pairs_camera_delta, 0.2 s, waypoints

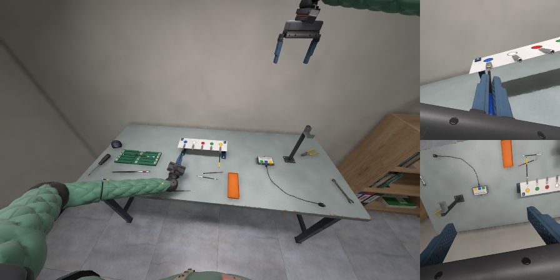R 328 -324 566, 0 74 67, -100 -3 3, 110. L -210 122 999, 15 -72 68, 88 41 25, 5. Camera 880, 0 -74 -67

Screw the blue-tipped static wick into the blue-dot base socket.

R: position x=+1 y=+0 z=+0 rotation rx=+0.1 ry=+0.0 rz=+0.0 | L: position x=+0 y=+1 z=+1 rotation rx=+2.9 ry=-20.1 rz=+22.3 grip=-5
